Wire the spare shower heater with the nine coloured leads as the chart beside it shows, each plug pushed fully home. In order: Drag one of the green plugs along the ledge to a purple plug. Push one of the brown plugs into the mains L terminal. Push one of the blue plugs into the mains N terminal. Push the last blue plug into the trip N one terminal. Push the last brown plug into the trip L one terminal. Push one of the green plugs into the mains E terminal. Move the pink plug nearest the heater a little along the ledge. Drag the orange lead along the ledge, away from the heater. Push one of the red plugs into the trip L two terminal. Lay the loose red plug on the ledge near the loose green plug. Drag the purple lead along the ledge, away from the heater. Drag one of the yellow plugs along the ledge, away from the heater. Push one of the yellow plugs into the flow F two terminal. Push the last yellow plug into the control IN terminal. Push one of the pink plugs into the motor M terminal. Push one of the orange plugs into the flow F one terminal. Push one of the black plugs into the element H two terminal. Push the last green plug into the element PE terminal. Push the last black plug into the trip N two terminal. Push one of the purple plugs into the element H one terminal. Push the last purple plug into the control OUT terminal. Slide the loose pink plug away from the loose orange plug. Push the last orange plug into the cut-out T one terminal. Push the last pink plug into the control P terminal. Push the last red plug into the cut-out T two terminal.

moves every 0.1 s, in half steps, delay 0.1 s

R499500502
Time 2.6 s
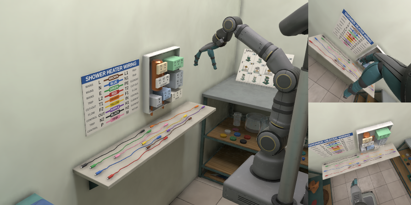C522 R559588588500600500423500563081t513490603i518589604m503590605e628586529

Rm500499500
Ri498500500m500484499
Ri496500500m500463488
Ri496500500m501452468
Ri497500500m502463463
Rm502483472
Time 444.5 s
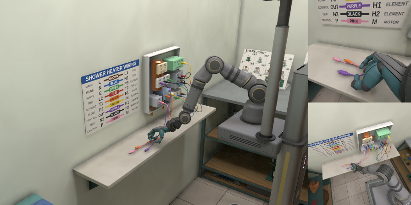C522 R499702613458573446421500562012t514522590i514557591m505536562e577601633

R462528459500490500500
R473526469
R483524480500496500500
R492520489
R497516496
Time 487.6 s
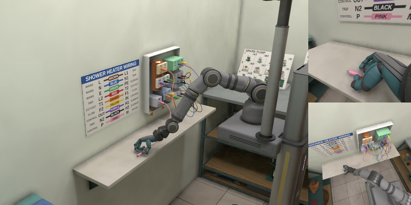C522 R484707594463574444417500555012t514522590i514557592m505536562e572613618

R499512497
R500506500
hold
hold
R500504500t500500501
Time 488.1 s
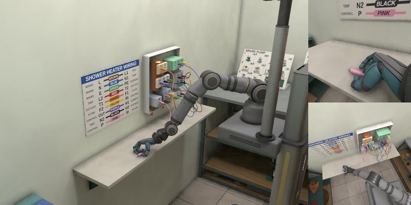C522 R483708593462573444417500555012t514522590i514557591m505536562e571615618

R500506500
hold
hold
hold
hold
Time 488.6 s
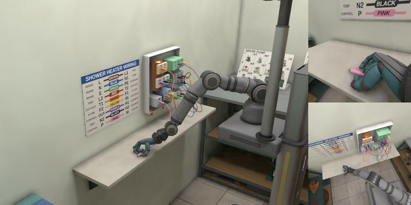C522 R483709593462573444417500556012t515522590i514556591m505536562e571615618

Rt500505500i501496500
hold
Ri500496500
Ri500496501
Ri500496501
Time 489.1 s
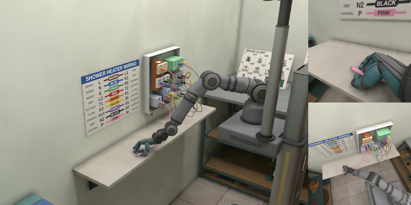C522 R483709593462573444417500555006t516526590i515553591m505536562e571615618

Rt499502500i500496501
Rt499497500i500495500
R504506500t499500499i500498499
Rt500506497i501494497m500500498
Rt501511495i502491495m500500497
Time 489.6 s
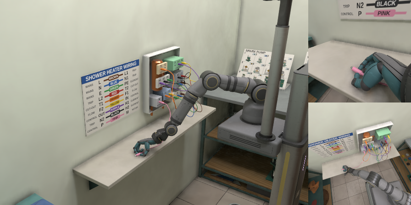C522 R483709593462573444417499556004t515526590i515549591m505536562e571615618

Rt501512495i502491495
Rt501512495i502490495m500500497
hold
Rm500500497
Ri499489493
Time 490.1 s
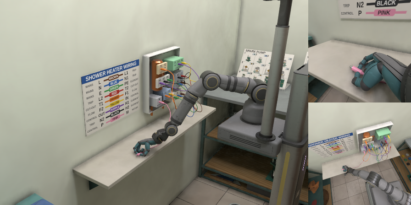C522 R483709593462573444417500556001t516529589i519548591m505537558e571615618

Rm500500498
hold
Ri498489493m500500498
hold
Rm500500498
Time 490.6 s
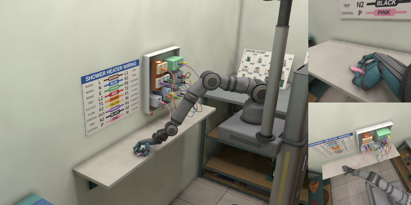C522 R483709593462573444417500555001t516529589i519548592m505537555e571615618

hold
hold
hold
R501500503
R501488503
R504474506
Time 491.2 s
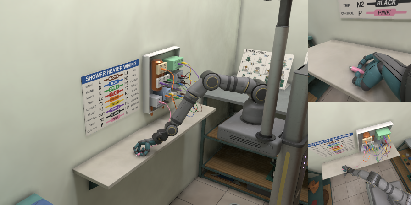C522 R483709593462573444417500555001t516529589i518548592m505537554e571615618

R514456512499506502500t501509496i499490494m500501499
R525446517501512503500t501505499i498493497
R524456514501512503500t501504499i499495497
Rt501505498i500493496
Ri501494497
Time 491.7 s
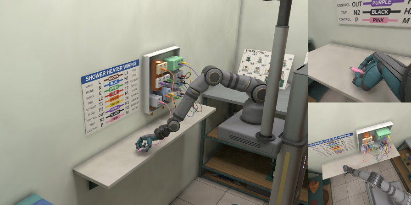C522 R486701595459573446420499560002t515529590i515548592m505538553e574606616

Rt501505498
R501498503
hold
hold
R526492515503516504500e514480467
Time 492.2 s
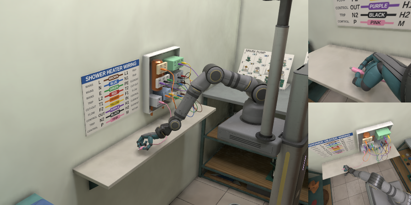C522 R487701595458573446420499560002t515529589i515548592m505538553e574606616

R551482528506532505500e528462444
R574474539508544506500e539450430
R584470546511550505500t500506498i501493496
R588468552512552504500t500507497i502492495
R593466555513552502500t500508496i502491494
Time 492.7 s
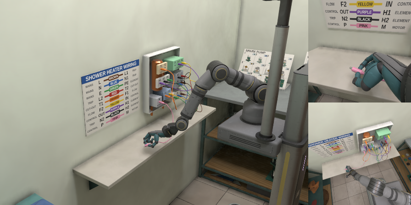C522 R497697601446574460435494576002t514529589i515548592m505538553e581598606

R597462557513554500500t501510496i502490494
R599458558514554498500t502511495i502489493
R600452559513554495500i502488493
R600446560513552495500
R600440565512552495500
